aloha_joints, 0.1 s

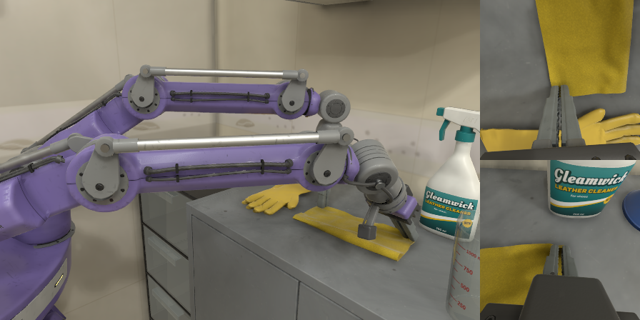R joints -12 62 81 23 45 -39, 797 66 919, 54 41 -74, 62 -78 2, 5. L joints 3 48 83 0 82 134, 645 211 919, 0 0 -100, -69 -73 0, 2. Torso joints 275. Camera 485 -587 1278, -6 95 -30, 100 6 1
[0.051, 0.841, 1.442, 0.008, 1.427, 2.332, 0.03, -0.205, 1.084, 1.410, 0.394, 0.781, -0.676, 0.06, 0.275]

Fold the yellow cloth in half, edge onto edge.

[0.066, 0.822, 1.377, 0.009, 1.426, 2.317, 0.08, -0.193, 1.011, 1.424, 0.407, 0.797, -0.697, 0.42, 0.276]
